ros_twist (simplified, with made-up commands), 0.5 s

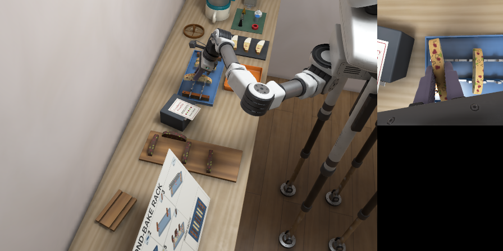R 730 -61 981, 41 6 -91, 13 -99 -1, 16. Base. Camera 573 1127 2107, 10 -63 -77, -98 -18 2

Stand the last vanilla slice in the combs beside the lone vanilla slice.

twist: {linear: {x: -0.016, y: -0.068, z: -0.056}, angular: {x: 0.00, y: 0.01, z: -0.33}}
gripper: {position: 0.013}
cmd_vel: {linear: {x: 0.000, y: 0.000}, angular: {z: 0.000}}
